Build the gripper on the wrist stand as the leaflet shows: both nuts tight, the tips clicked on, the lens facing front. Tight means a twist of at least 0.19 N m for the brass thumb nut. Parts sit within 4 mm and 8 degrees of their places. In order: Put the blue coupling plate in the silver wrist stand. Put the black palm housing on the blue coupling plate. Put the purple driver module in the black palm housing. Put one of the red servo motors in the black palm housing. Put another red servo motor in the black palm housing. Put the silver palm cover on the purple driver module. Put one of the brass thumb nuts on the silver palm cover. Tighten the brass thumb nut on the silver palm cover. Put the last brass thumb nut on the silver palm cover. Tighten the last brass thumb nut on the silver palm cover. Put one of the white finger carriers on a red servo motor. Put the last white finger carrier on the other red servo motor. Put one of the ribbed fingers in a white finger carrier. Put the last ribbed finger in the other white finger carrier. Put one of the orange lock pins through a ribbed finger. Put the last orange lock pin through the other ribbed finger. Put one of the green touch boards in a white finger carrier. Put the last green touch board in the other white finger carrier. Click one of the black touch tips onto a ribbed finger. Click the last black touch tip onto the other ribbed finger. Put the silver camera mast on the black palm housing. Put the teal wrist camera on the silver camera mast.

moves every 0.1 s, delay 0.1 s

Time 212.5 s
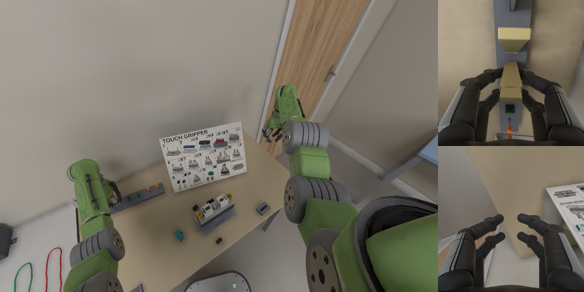C548 R572654404500600500402500479022t518481646i518519647m482519646r482481646e560580327 L379689334500600500457500590013t519514646i518485646m482494645r482504645e423628270

L500477498e498497502
L500478499e497496503
L500487499e498496504
L500495499e498497503
Le499499502
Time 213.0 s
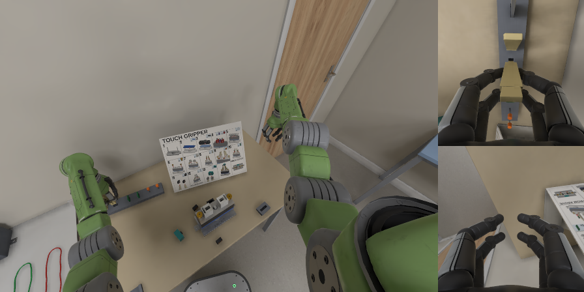C548 R572654404500600500402500479022t518481646i518519647m482519646r482481646e560580327 L379680334500600501457500590013t519514646i518485646m482494645r482504645e423627270

hold
L501498499500499500500
L508492498500494500500
L517486496500486500500
L530483494500475500500
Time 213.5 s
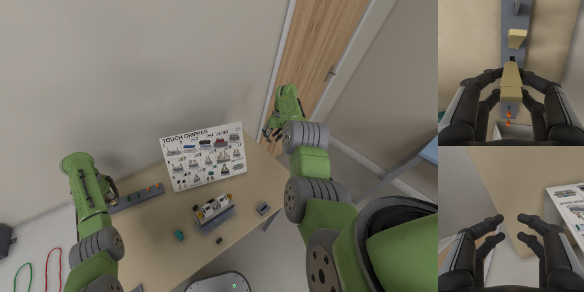C548 R572654404500600500402500479022t518481646i518519647m482519646r482481646e561580327 L381678333500600500451500587013t519514646i518485646m482494645r482504645e424627269

L541482493499467500500
L546483493499463500500
L546484493500462500500
L546485492500461500500
L546485492499461499500
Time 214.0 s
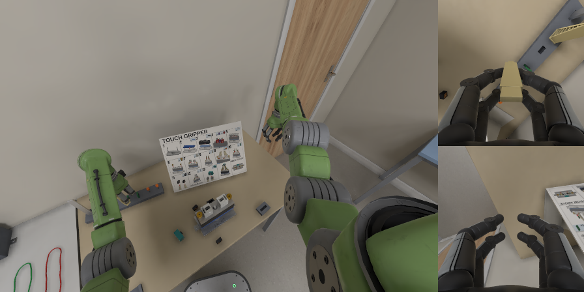C548 R572654404500600500402500479022t518481646i518519647m482519646r482481646e560580327 L403669330498600501409498541013t519514646i518485646m482494645r482504645e434626263

L546486492499461499500
L546486493500461499500e517490490
L546487492500461499500
L546487492500461499500
L545488491500461499500
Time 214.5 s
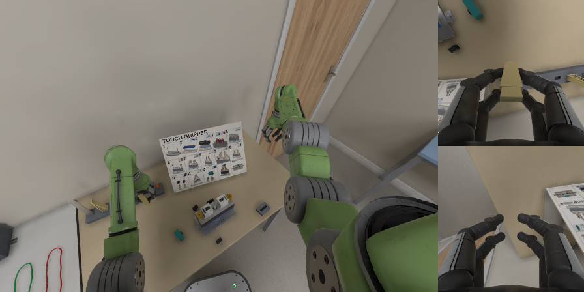C548 R572654404500600500402500479022t518481646i518519647m482519646r482481646e560580328 L428662326498600500405498470013t519514646i518485646m482494645r482504645e445621254

L545489491500461499500
L544490491500461499500e510490491
L544490491500462499500e509497495
L543491490500462498500e508499496
L543492490500461498500e508499497
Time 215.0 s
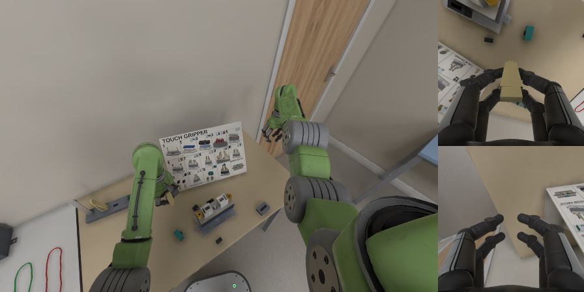C548 R572654404500600500402500479022t518481646i518519647m482519646r482481646e560580328 L452656322498600500449499414013t519514646i518485646m482494645r482504645e451615248

L543493490500461499500e508499498
L542494489500461499500e508498500
L542494489500461499500e508499500
L541494489501463498500e508498501
L535496491501468498500e507498502
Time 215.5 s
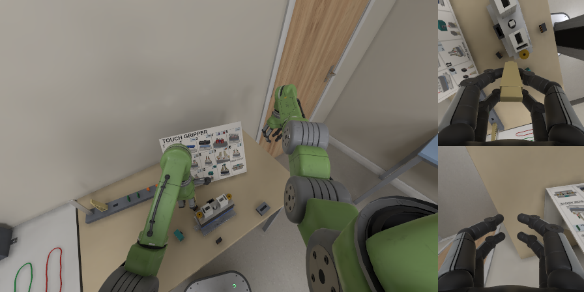C548 R572654404500600500402500479022t518481646i518519647m482519646r482481646e560580328 L475652317499600500519500402013t519514646i518485646m482494645r482504645e455615247

L527498492500474498500e506499503
L519502494500481499500e505501503
L512506496500487499500
L506505497
L501501498500498499500
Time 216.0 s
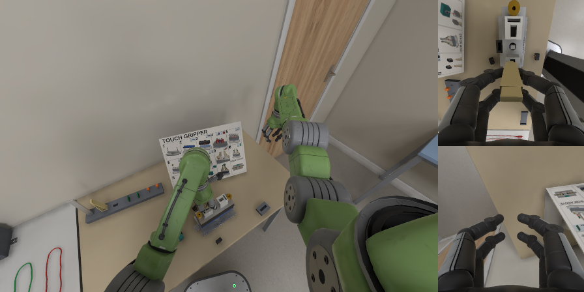C548 R572654404500600500402500479022t518481646i518519647m482519646r482481646e560580328 L487653314500600500554500416013t519514646i518485646m482494645r482504645e458615246

hold
hold
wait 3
L498500498
hold
hold
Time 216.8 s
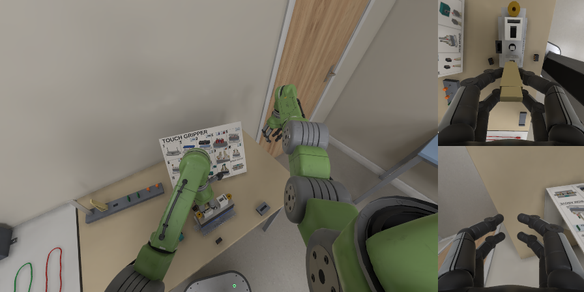C548 R572654404500600500402500479022t518481646i518519647m482519646r482481646e560580328 L487654314501600500554500416013t519514646i518485646m482494645r482504645e458615246

L499499499
hold
L499500499499500498500
L497500500497500495500
L495500501496500492500
L495501501495500489500
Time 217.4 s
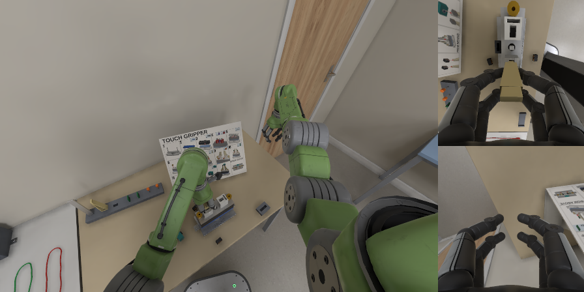C548 R572654404500600500402500479022t518481646i518519647m482519646r482481646e560580328 L487654314504600498554496416013t519514646i518485646m482494645r482504645e458614247

L495501501494500488500
L495501501495501490500
L496501500497501494500
L498503498
L498503498
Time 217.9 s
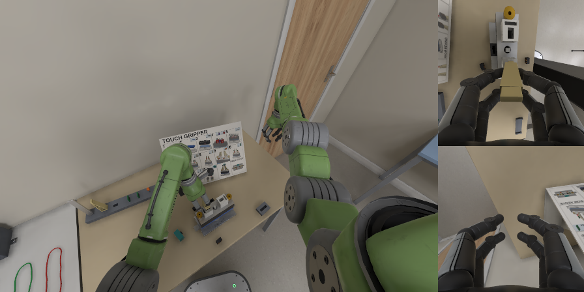C548 R572654404500600500402500479022t518481646i518519647m482519646r482481646e560580328 L485655315521597489552479417013t519514646i518485646m482494645r482504645e456613249

L497501499
L497500499
L499500498501499501500
L502501497503499506500
L507500495507500513500
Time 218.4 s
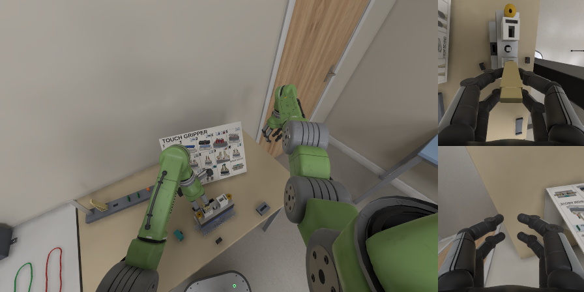C548 R572654404500600500402500479022t518481646i518519647m482519646r482481646e560580328 L484656315521597489552479417013t519514646i518485646m482494645r482504645e455614249

L508499495507500513500
L504499496504500507500
hold
hold
hold
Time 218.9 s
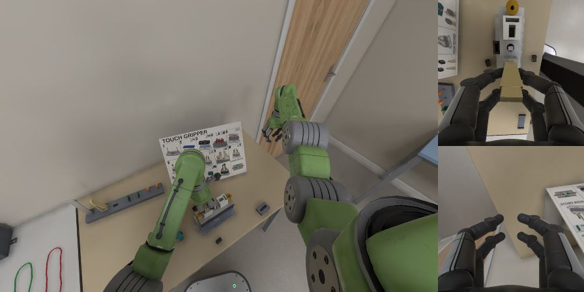C548 R572654404500600500402500479022t518481646i518519647m482519646r482481646e560580328 L486656314506600497554494416013t519514646i518485646m482494645r482504645e457615246

hold
L501504498501500501500
L502508498501500503500
L502510498502500504500
L501509498502500503500
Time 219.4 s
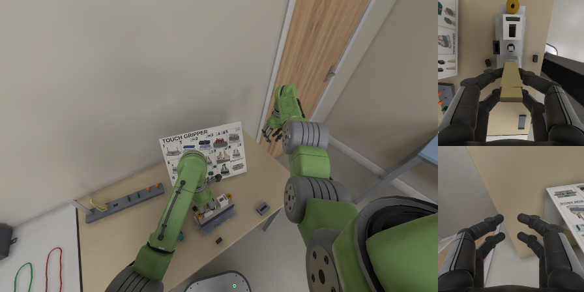C548 R572654404500600500402500479022t518481646i518519647m482519646r482481646e560580328 L487658314504600498554496416013t519514646i518485646m482494645r482504645e458616246

Re500499501 L500505498501500502500e502508501
hold
L499500498
hold
hold
